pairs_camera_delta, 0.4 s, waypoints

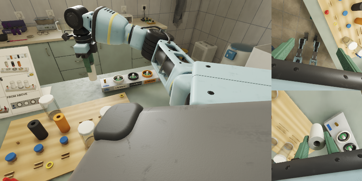R -210 -109 625, 1 77 64, 6 -64 77, 37. L -298 102 163, 0 77 64, 34 -60 72, 110. Base. Head -70 40. Camera 501, 0 -77 -64

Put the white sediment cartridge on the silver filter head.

R: position x=+88 y=-39 z=+95 rotation rx=-0.1 ry=+0.0 rz=+0.0 grip=-8 | L: position x=+0 y=+0 z=+0 | base forward=+0 left=+0 turn_left=+0.0 | head pan=+0.1 tilt=+0.0
